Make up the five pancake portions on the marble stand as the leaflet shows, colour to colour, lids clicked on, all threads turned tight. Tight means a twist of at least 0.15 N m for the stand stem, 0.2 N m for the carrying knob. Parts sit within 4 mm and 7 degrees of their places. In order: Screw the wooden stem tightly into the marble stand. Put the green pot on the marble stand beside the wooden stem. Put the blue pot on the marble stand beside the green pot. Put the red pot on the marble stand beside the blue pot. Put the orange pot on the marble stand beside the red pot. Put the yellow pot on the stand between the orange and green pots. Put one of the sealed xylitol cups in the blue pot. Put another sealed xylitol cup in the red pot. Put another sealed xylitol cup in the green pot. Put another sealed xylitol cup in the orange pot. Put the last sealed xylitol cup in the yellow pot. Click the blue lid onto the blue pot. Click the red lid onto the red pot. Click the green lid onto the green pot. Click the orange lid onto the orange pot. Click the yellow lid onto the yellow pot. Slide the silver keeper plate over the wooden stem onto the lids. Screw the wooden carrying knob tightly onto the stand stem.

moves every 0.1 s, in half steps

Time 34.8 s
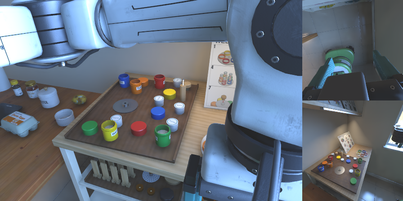C533 R523567281500600500595500467094e462521335

hold
B501500500
B504500500
B507500500
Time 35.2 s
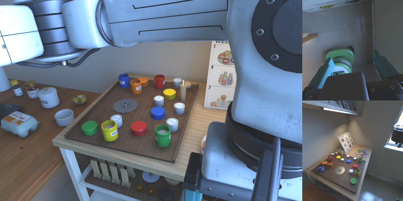C533 R524567282500600500595500467094e463521336

B510500500
B514500500
B518500500
B521500500
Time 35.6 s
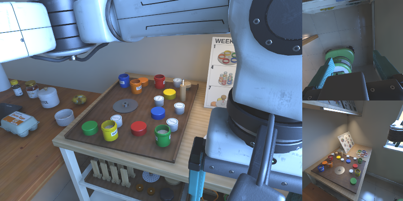C533 R526567288500600500595500467094e465521341

B523500500
B526500499
R500500500 B529500499
B532500500
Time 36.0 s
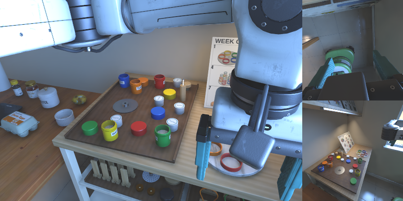C533 R530567299500600500594500467094e469521352

B534500500
B536500500
B537500500
B538500500
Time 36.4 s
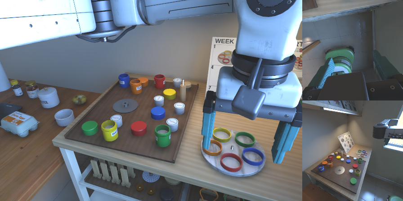C533 R535567314500600500594500467094e474521367

B539500500
B539500499
B540500499
B540500500
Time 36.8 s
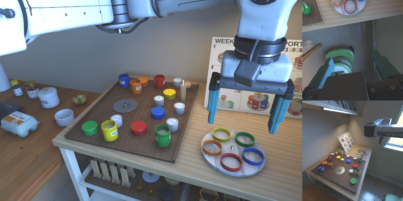C533 R541567331500600500594500467094e480521383

B539500500
B538500500
B537500500
B536500499
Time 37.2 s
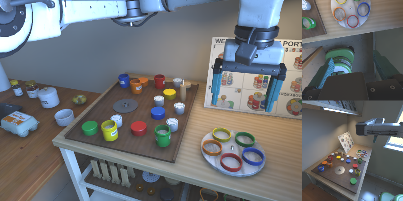C533 R547567347500600500594500467094e485521399

B534500499
B532500500
B529500500
B527500500
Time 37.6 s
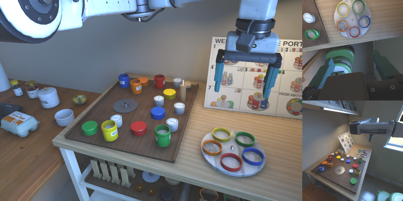C533 R551567359500600500594500467094e490521412

B524500500
B521500500
B518500500
B515500500
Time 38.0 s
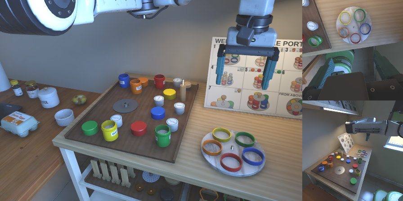C533 R554567368500600500594500467094e493521421

B512500500
B508500500
hold
hold
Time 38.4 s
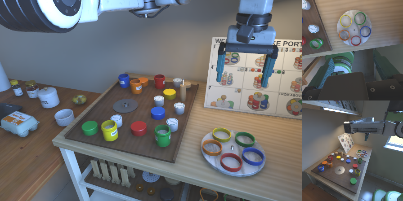C533 R555567370500600500594500467094e494521425

hold
hold
R500500500
R500510500e500510500
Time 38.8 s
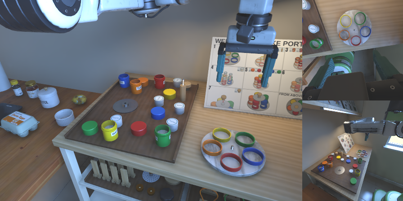C533 R555567370500600500594500467094e494521425

R500526500e500526500
R500542500e500542500
R498548499e500548500
R498550499e500550500
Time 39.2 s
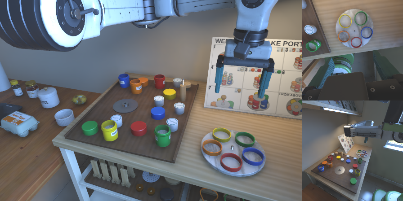C533 R555576370500600500594500467094e494528425

R500544500e500546500
R500530500e503532499
Re499514502
hold
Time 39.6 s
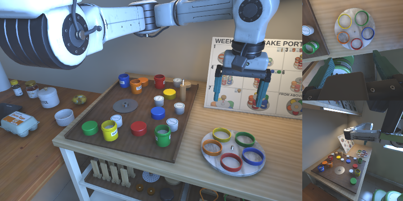C533 R555581370500600500594500467094e494535425

hold
hold
hold
R500500504500500500460
R498500511500500500460
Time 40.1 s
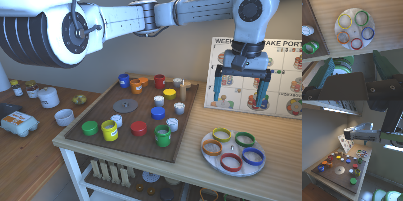C533 R555581371500600500594500467094e494535425

R492500528500500500460
R484500549500502500500
R478500571
R474500585500502500460
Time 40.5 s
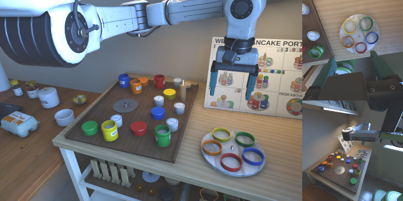C533 R552581380500600500594500466078e486536428

R471498595500502500464
R472498597500504500500e426488518
R472500597
R471500599502502501500
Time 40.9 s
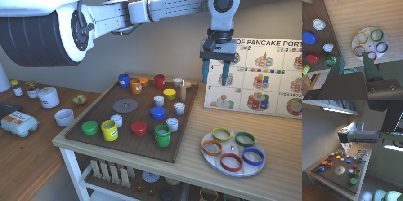C533 R546581401500600499593500464042e470534432

R471506599502502501500
R472512597
R474526594500502500500
R473540591500504500500e456512499
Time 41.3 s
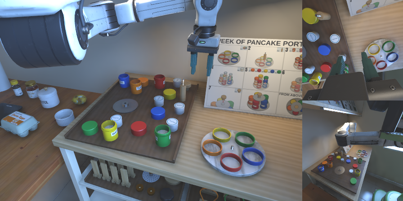C533 R540584422500600499593500463042e459536432

R472550588e462514498
R473552587503502499500e472516497
R476554586503502499500
R475552583500502500500
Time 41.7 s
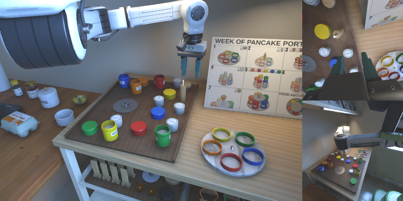C533 R535595440500600500592500461042e453539432

R478542571500502500500
R482530557
R489514538
R495504520
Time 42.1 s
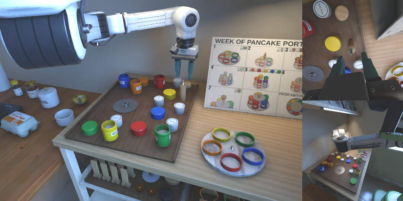C533 R531602453500600499592500460042e451542431

R499500506
hold
hold
R501512498
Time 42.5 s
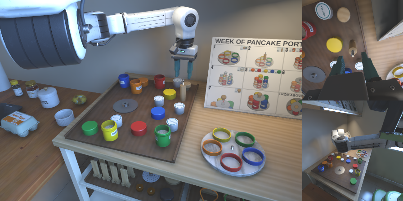C533 R531603454500600500592500460042e451542431

R499526497500502500500
R499542497e502516497
R500550500e500516496
R500554500
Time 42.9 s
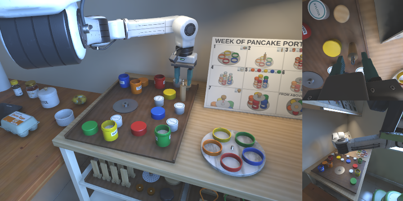C533 R531612454500600500591500459042e452546430

R501552498
R501544498
R500532500
R500516500
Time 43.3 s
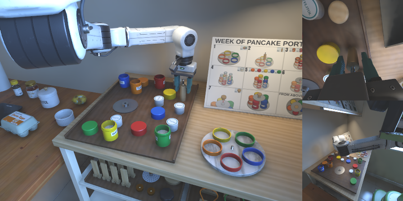C533 R531621454500600500591500459042e453551429

R500504500
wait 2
R500500500500500500460
R500500500500500500460
R500498500500500500460
hold
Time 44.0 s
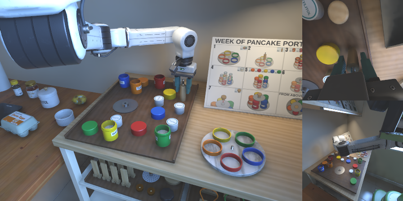C533 R531621454500600500591500459038e453551429

R500498500500500500467
hold
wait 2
R501496498
R501488498
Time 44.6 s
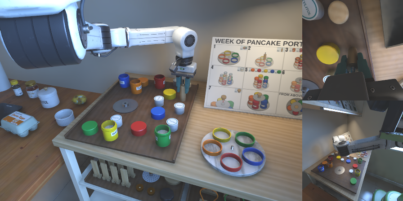C533 R531621454500600500591500459025e453551429

R501474494501498498500
R504462486500496500500
R513462466500492500500
R521478445500486500500e508494502
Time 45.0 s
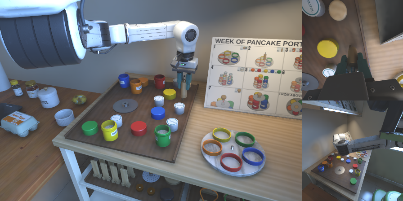C533 R532614450500600500593500462025e452549430

R528492426500480500500e512502500
R534498413500476500500e523512497
R537498403500474500500e528516496
R538498402498474499500e535516496
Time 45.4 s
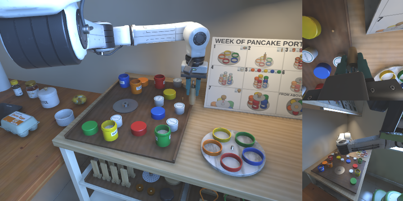C533 R539613433500600501598500478025e456551429

R537500403497474501500
R537500403499474502500
R538500402500474500500
R537498403500474500500e552518487
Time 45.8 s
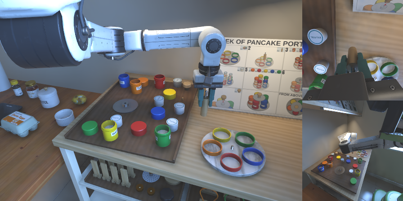C533 R547613412500600500600500497025e466555427

R537500403498474499500e556516485
R537498403498474499500e562516482
R537500403500476500500e565520478
R536500405500476500500e567520475
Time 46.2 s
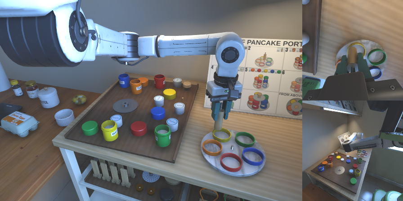C533 R555613392500600500599500516025e479559424

R533500415500478500500e560516473
R526500429500480500500e549514476
R520500451501486498500
R512500472
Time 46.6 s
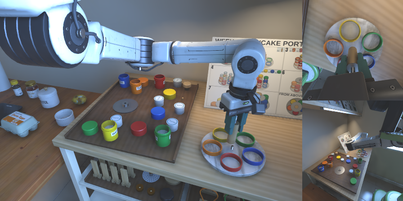C533 R561613376500600501595500530025e490561418

R504500489498498499500
hold
hold
hold
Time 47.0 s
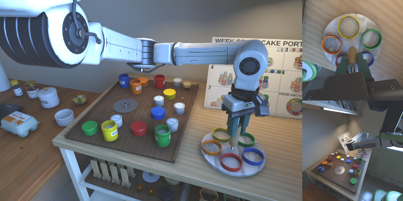C533 R561614375500600500595500531025e491562418

R498508499
R498516499
R500518500
R500514500
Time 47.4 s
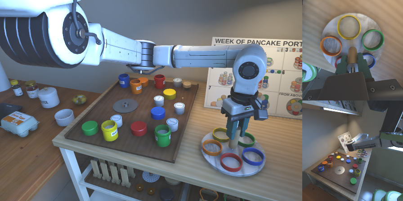C533 R561617375500600500595500530025e490563417

R500512500
R500512500
hold
hold
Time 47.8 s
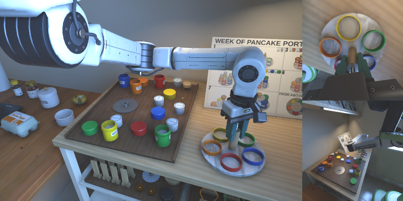C533 R561618375500600500595500530025e490565417

R500502500500544500500e505482508
R500502500502590501500
R500502500502612501500e511462513
R500502500500614500500
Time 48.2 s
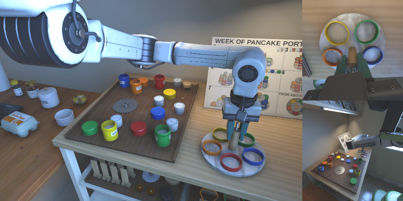C533 R561618375500600500595500469025e491559419

R500502500500614500500e510464511
R500502500502612501500
R500500500500612500500
R500500500500612500500e509468508
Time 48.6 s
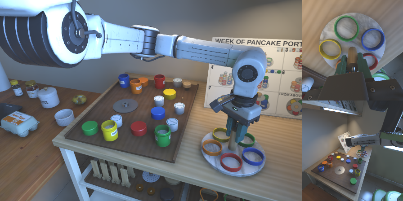C533 R561618375500600500551500414025e493553421

R500500500501614498500
R500500500501614498500
R500500500500612500500e510474503
R500500500500612500500
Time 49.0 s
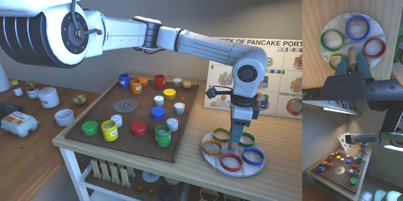C533 R561619375500600500461500408025e495547422

R500500500501614498500e510470503
R500500500500614500500
R500500500500612500500
R500500500500612500500e506480501
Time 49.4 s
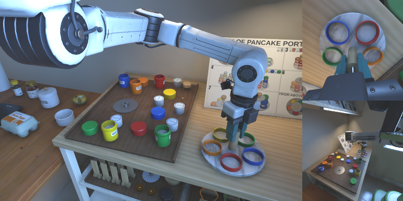C533 R561619375500600500406500466025e496542423

R500500500500612500500
R500500500500612500500e506478501
R500500500500614500500
R500500500500614500500e507482500
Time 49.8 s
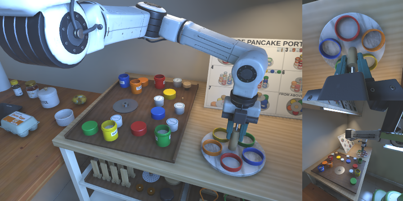C533 R561619375500600500411500547025e498537423

R500500500500612500500
R500500500500612500500e507480500
R500500500500614500500
R500498500500614500500
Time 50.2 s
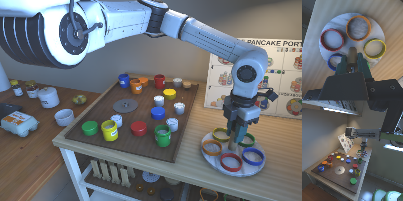C533 R561619375500600500474500597025e499534423

R500498500500612500500e505488499
R500498500500604500500
R500498500500568500500
hold
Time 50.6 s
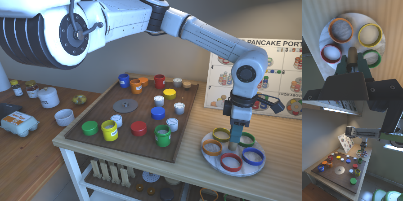C533 R561619375500600500534500594025e500532423

hold
hold
R500498500500500500510
R500498500500500500509
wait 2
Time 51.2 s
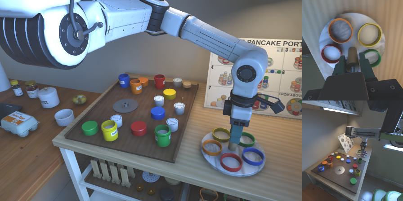C533 R561619375500600500534500594033e500532423

hold
hold
R498500499500476500500
R500500500500434500500e500500500
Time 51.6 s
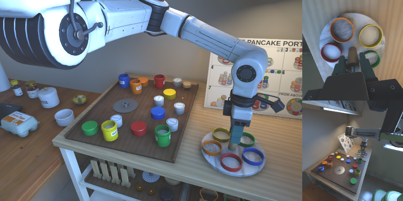C533 R561619375500600500522500598034e499533423

R500500500500402500500
R501500498500392500500
R498500499500392500500e495512501
R500500500500392500500
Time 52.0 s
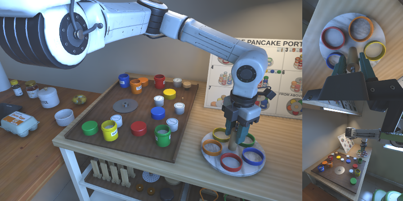C533 R561619375500600500455500590034e499535423

R500500500500390500500
R500500500500390500500e496514500
R500498500500392500500
R498498499500392500500
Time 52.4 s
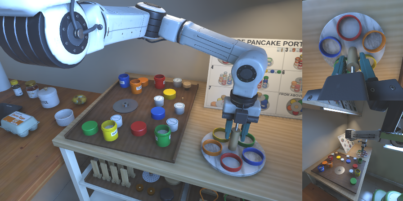C533 R561619375500600500405500530034e497538423

R498500499500390500500e496514500
R500500500502390501500
R501500498500392500500
R501500498500392500500e494522499
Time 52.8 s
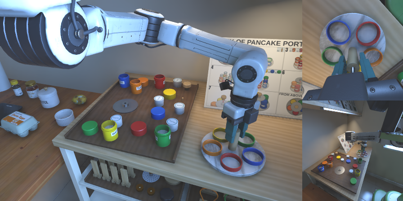C533 R561619375500600500412500453034e496542423

R499500502500390500500
R500500500500390500500e495520497
R500498500500392500500
R501498498500392500500e493524496
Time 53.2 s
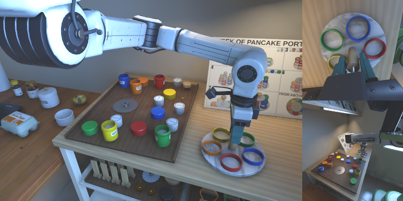C533 R561619375500600500482500402034e495546422

R498500499500390500500
R498500499500390500500e493522496
R500500500500392500500
R500500500500392500500
